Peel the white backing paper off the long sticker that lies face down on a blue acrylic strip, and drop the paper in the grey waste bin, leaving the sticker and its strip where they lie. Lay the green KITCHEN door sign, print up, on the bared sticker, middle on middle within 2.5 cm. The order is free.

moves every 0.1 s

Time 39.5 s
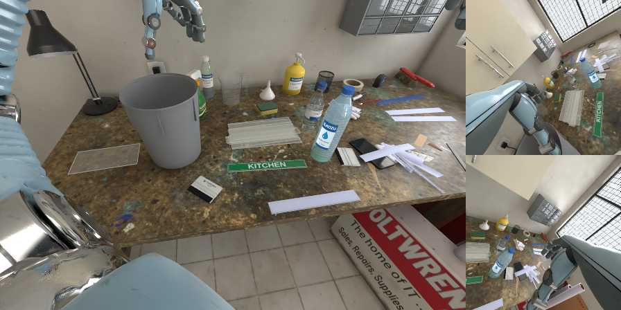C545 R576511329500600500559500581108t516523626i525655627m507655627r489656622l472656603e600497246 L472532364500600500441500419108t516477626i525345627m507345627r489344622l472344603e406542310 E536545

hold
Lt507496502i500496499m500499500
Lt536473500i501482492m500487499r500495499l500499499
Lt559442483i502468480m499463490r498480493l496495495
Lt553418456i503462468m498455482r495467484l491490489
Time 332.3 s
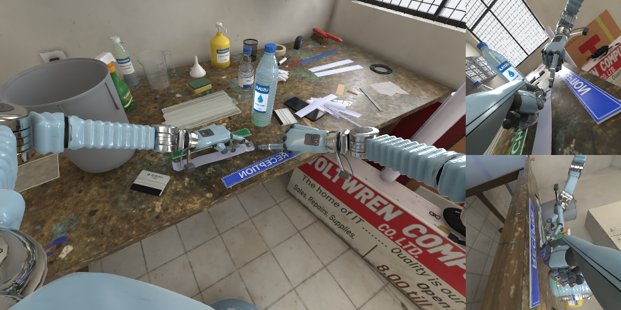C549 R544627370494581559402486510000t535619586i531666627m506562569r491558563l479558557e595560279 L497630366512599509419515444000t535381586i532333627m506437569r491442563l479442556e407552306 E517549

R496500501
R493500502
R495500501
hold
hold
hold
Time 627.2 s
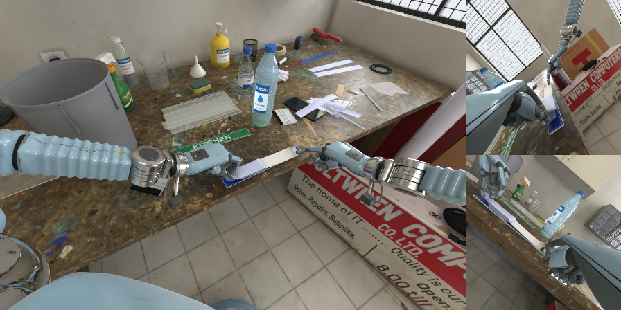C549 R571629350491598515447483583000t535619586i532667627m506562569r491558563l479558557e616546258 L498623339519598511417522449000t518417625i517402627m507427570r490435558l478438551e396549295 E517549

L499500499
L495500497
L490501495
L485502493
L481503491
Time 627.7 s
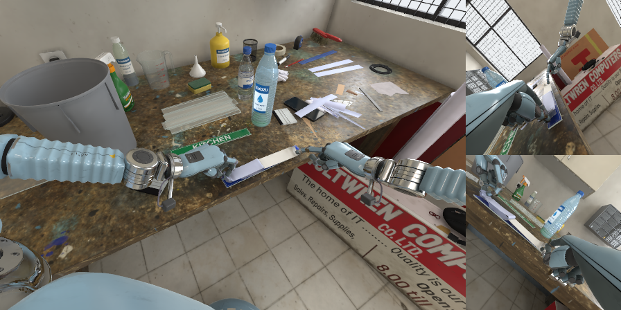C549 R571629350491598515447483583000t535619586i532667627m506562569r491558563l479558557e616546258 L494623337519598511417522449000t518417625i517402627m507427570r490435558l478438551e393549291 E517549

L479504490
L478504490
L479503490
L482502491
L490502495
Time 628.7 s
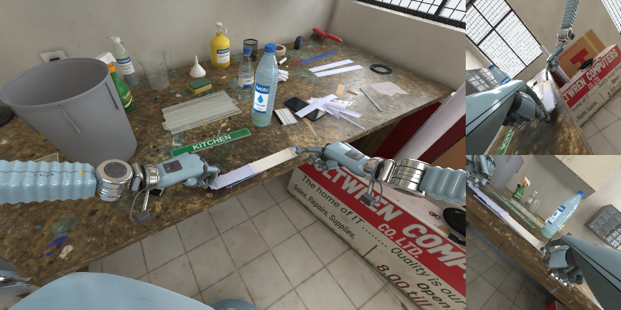C549 R571629350491598515447483583000t535619586i532667627m506562569r491558563l479558557e616546258 L482625331519598511417522449000t518417625i517402627m507427570r490435558l478438551e386549278 E517549

R501496501
R502495501 L500500500
R504495502
R505496503i498499500
R505497503
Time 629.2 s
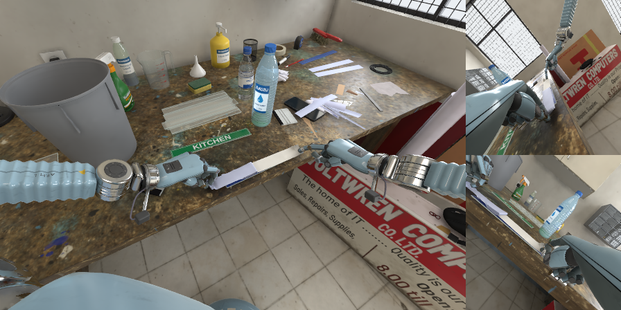C549 R572627351492599514447484583000t535619586i531665628m506562569r491558563l479558557e616543259 L482625331519598511417522449000t518417625i517402627m507427570r490435558l478438551e386550278 E517549

Ri499500500
Ri500501500
Ri500501500
Ri500501500
L501499500
L507496502499500501500
L513493506498500503500
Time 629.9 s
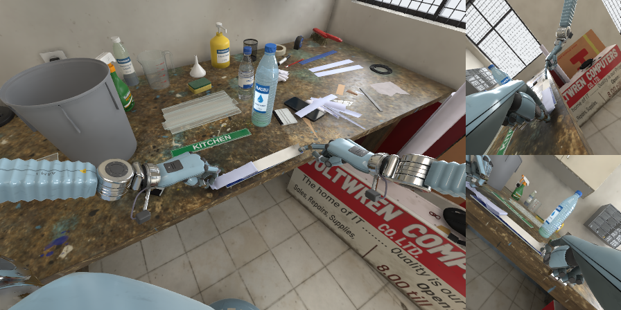C549 R573627351492599514447484583000t535619586i531666628m506562569r491558563l479558557e616543260 L483624331518598511416521449000t518417625i517402627m507427570r490435558l478438551e387548280 E517549

L517491509497500505500
Ri501500499 L519492510497500506500
L521494511496500507500
L523498511495500508500
L521502511496500507500
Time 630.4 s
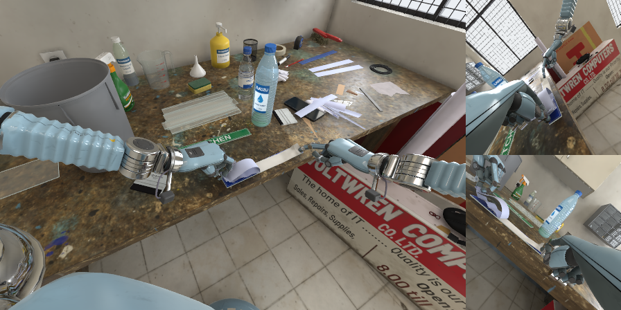C549 R573627351492599514447484583000t535619586i532666627m506562569r491558563l479558557e616543259 L494622337507600504415508448000t518417625i517402627m507427570r490435558l478438551e399537299 E517549

L517505509497501506500
L512506505498501504500
L507506503
L503505501
L501502500
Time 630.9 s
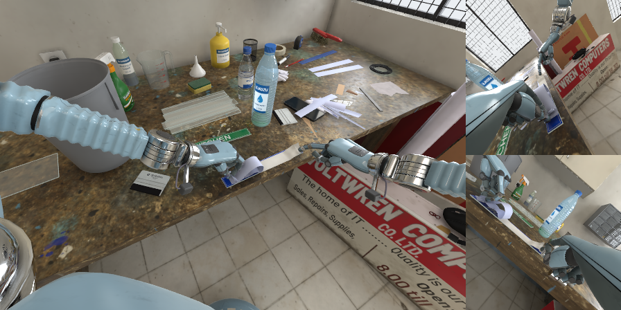C549 R573627351492599514447484583000t535619586i532666627m506562569r491558563l479558557e616543259 L499625339501600501414501449000t518417625i517402627m507427570r490435558l478438551e406536307 E517549

hold
hold
hold
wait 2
L500502499
L500505499
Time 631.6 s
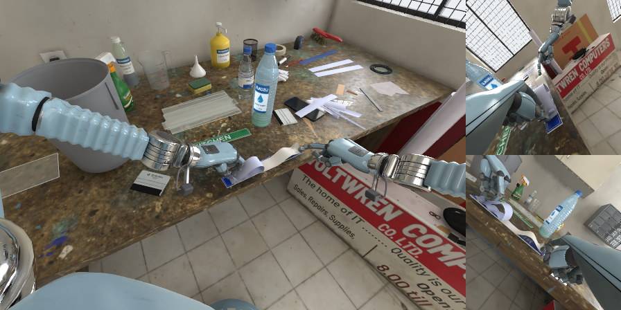C549 R573627351492599514447484583000t535619586i532666627m506562569r491558563l479558557e616543259 L499625339501600501414501449000t518417625i517402627m507427570r490435558l478438551e406536307 E517549

L500506500
L500505500
hold
hold
R503500502
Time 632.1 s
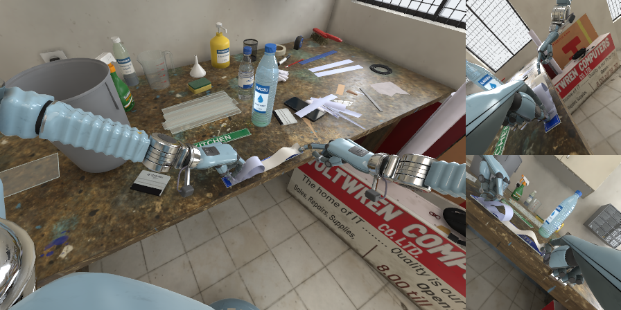C549 R573627351492599514447484583000t535619586i532666627m506562569r491558563l479558557e616543260 L499626339501600501414501449000t518417625i517402626m507427570r490435558l478438551e406538307 E517549

R505500503
R506499503
R506499503
R506499503
R505499503
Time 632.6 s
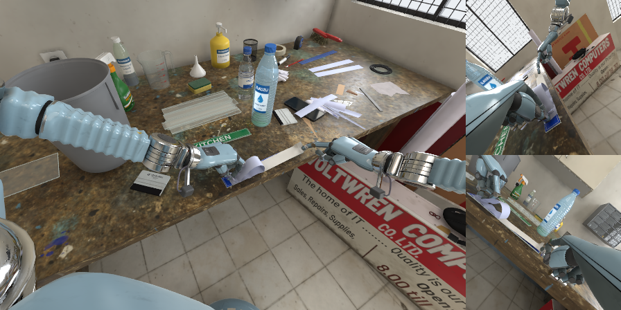C549 R576627353492599514447484583000t535619586i532666627m506562569r491558563l479558557e615542261 L499626339501600501414502449000t518417625i517402626m507427570r490435558l478438551e406538307 E517549

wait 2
R501500500i499500501
hold
Ri499500501
hold
R501500501i499500500
R503499502
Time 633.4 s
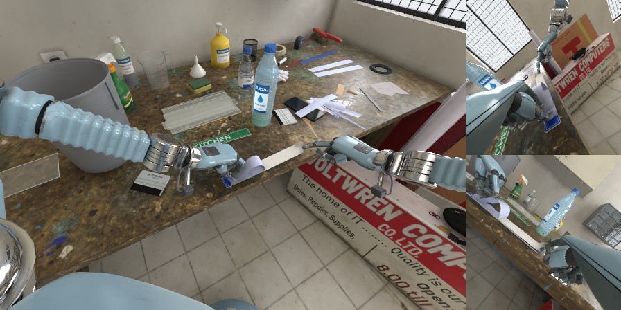C549 R577627354492599514447483583000t535619586i532667627m506562569r491558563l479558557e615541262 L499626339501600501414502449000t518417625i517402626m507427570r490435558l478438551e406538307 E517549

R504499502
R504498502
R503498502
hold
hold
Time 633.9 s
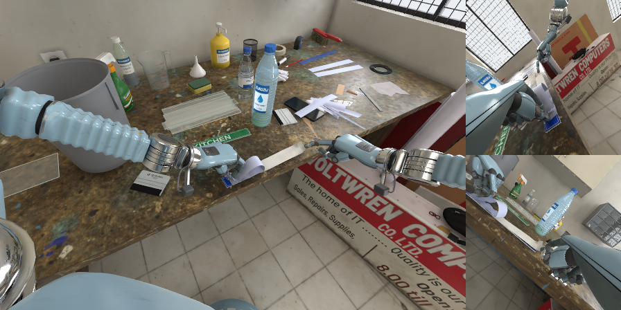C549 R578626354492599514447484583000t535619586i531667627m506562569r491558563l479558557e615540262 L499626339501600501414502449000t518417625i517402626m507427570r490435558l478438551e406538307 E517549

R500500500
hold
R501499500
R502495501 L500500499
R503489503 L499496499
R502481503 L497493498501499498500
R499476503 L494492497502500496500
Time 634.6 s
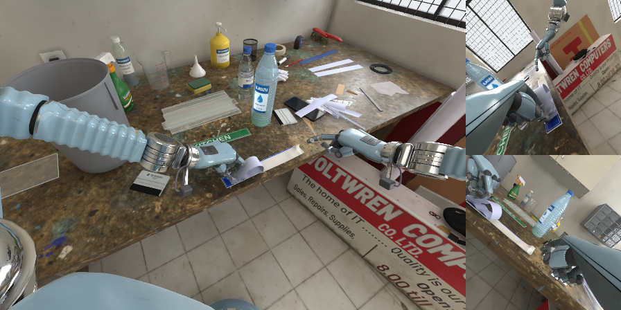C549 R579620355492599514447483583000t535619586i531667627m506562569r491558563l479558557e615536262 L498624339503600502415503448000t518417625i517402627m507427570r490435558l478438551e405537306 E517549

R492475501 L489493494503500495500
R488478501 L486494492503500495500
R492487500 L490497494502500497500
R497495500
L501500500
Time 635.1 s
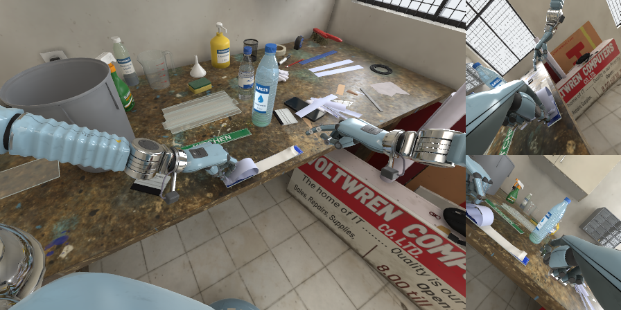C549 R576612356492599514447484583000t535619586i531667627m506562569r491558563l479558557e615529262 L495622337508600505415510448000t518417625i517402627m507427570r490435558l478438551e398539299 E517549

hold
hold
R493508498 L501501500
R488517496 L504502501
R487520495 L505504501
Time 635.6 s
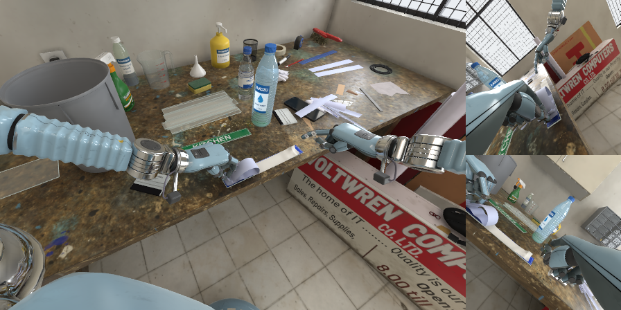C549 R572617355492599514447484583000t535619586i531667627m506562569r491558563l479558557e615533262 L496623337508600505415510449000t518417625i517402627m507427570r490435558l478438551e399540299 E517549

R489518495 L504505501
R491515496 L503504500
R494513497 L503502500
R497508499
hold
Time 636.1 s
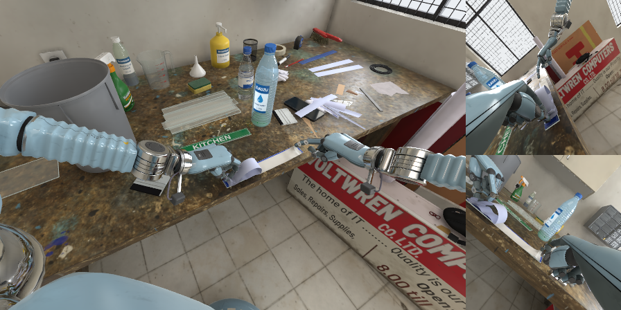C549 R569624353492599514447484583000t535619586i531667627m506562569r491558563l479558557e615541261 L497625337508600505415510448000t518417625i517402627m507427570r490435558l478438551e400542301 E517549

L499500500
hold
L500500500
hold
R500503499
R501508499
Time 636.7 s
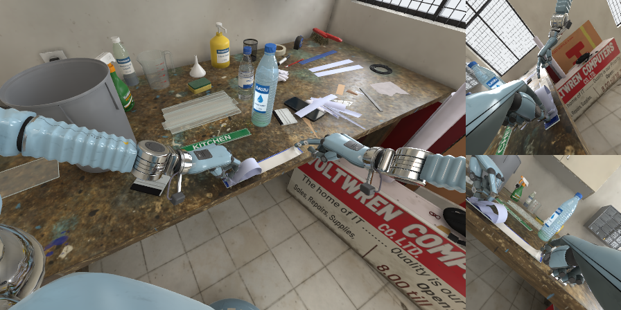C549 R569625353492599514447484583000t535619586i531667627m506562569r491558563l479558557e615542261 L497625337508600505415510448000t518417625i517402627m507427570r490435558l478438551e400542301 E517549

R502512499
R502511499
R501508499
R500507499
R499505499
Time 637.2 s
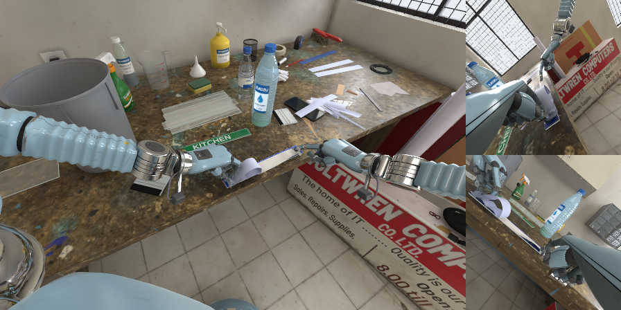C549 R570629353492599514447483583000t535619586i531668627m506562569r491558563l479558557e615546261 L497625337508600505415510448000t518417625i517402627m507427570r490435558l478438551e400542301 E517549

Ri501499500
hold
hold
Ri500498501 L497498498501500499500
Ri500497502 L494496496501500498500
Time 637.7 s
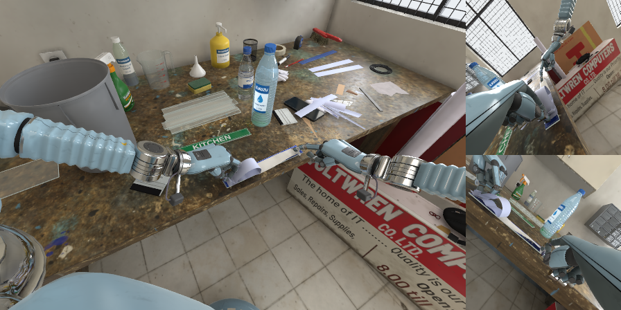C549 R570630353491599515447483583000t535619586i532668626m506562569r491558563l479558557e615547261 L496624337509599506415511449000t518417625i517402627m507427570r490435558l478438551e399542300 E517549

L492495495501500498500
L492496494501500498500
R501501500i500497502 L491496494501500498500
L491497494501500498500
Ri499496502 L490497495501500498500
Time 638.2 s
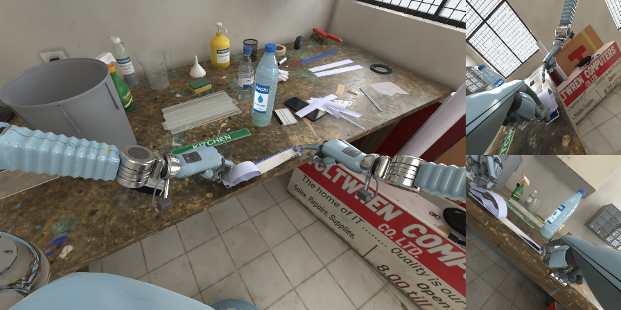C549 R570630353491599515447483583000t535619586i532668626m506562569r491558563l479558557e615547261 L492622334513599508416515449000t518417625i517402627m507427570r490435558l478438551e394542293 E517549

L491498495501500498500
Ri499496503 L494499497
L498500499
hold
hold
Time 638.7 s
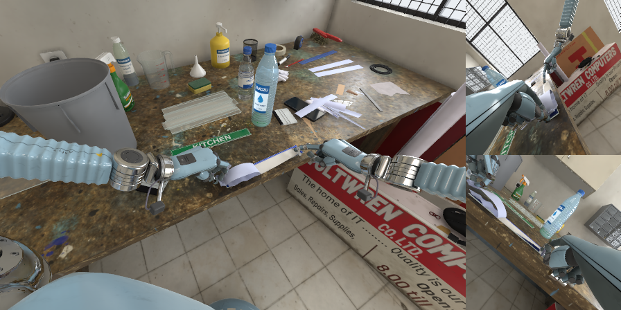C549 R570629353491598515447482583000t535619586i532667627m506562569r491558563l479558557e615547261 L490622333514599509416517449000t518417625i517402627m507427570r490435558l478438551e391543290 E517549

hold
hold
hold
hold
Ri500497501 L493500497502500497500
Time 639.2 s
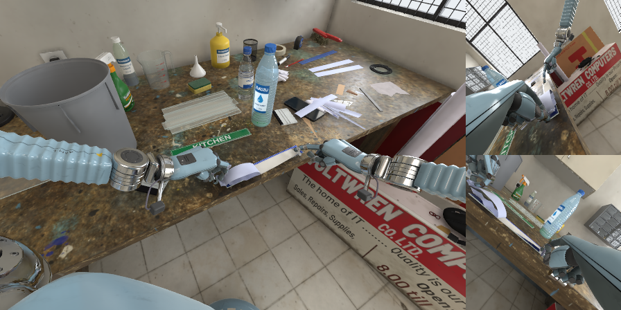C549 R570629353491598515447482583000t535619586i532667627m506562569r491558563l479558557e615547261 L489621333515598509416517449000t518417625i517402627m507427570r490435558l478438551e391543290 E517549

L485501494503500495500
L478503491
L477503490501500499500
L475502489
L472502487
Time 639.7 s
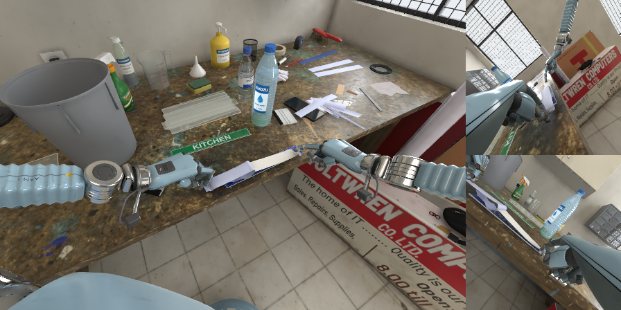C549 R570630353491598515447482583000t535619586i532666627m506562569r491558563l479558557e615547261 L477622328519598511416522450000t518417625i517402627m507427570r490435558l478438551e384547273 E517549

Ri499497502 L469502486
L467501485
L466500483
L466500482e495507452
Ri499498502 L465501483
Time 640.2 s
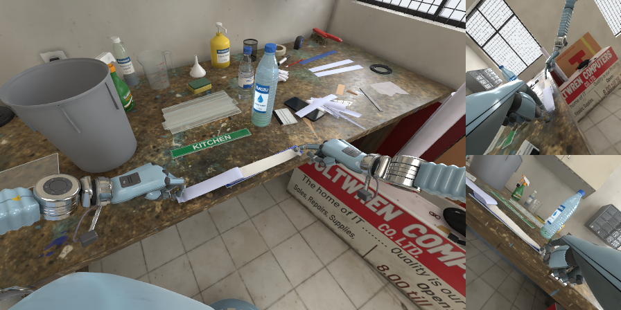C549 R570629353491598515447482583000t535619586i532666627m506562569r491558563l479558557e615547261 L459622319519598512416522450000t518417625i517402627m507427570r490435558l478438551e379550248 E517549

L465501483
L468501483
L470501484
L474500485
L478500487
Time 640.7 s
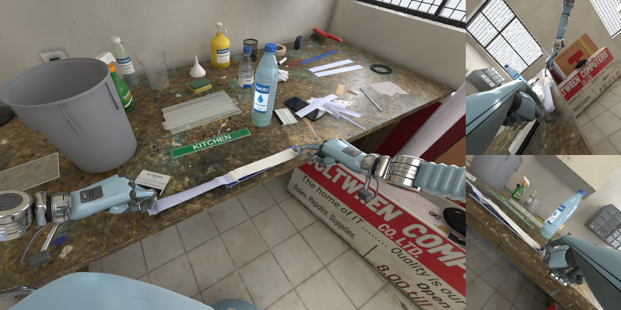C549 R570629353491598515447482583000t535619586i532667627m506562569r491558563l479558557e615547261 L444622310519598512416522450000t518417625i517402627m507427570r490435558l478438551e379551229 E517549

L483501491
Ri499496502 L487501494
L494500497
L498500499
Ri500497501
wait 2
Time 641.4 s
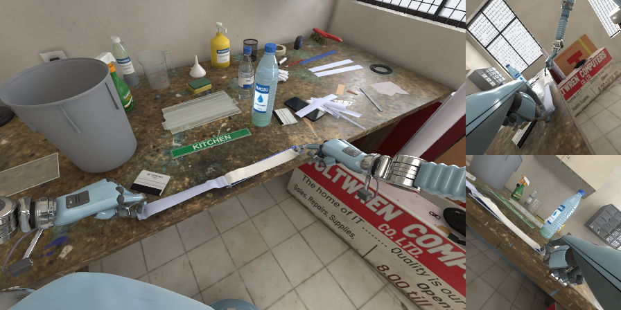C549 R570629353491598515447482583000t535619586i531666627m506562569r491558563l479558557e615547261 L438623307519598511416522450000t518417625i517402627m507427570r490435558l478438551e380551224 E517549

hold
hold
L497500498
L494501496
L492501495
L490501495
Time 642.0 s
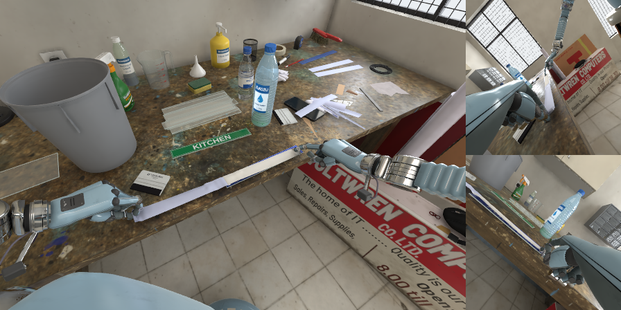C549 R570629353491598515447483583000t535619586i532666627m506562569r491558563l479558557e615547261 L435623306519598511417522450000t518417625i517402627m507427570r490435558l478438551e381551222 E517549

L490501495
L490502494
Ri500498502 L490501494
L489500494
L489500494
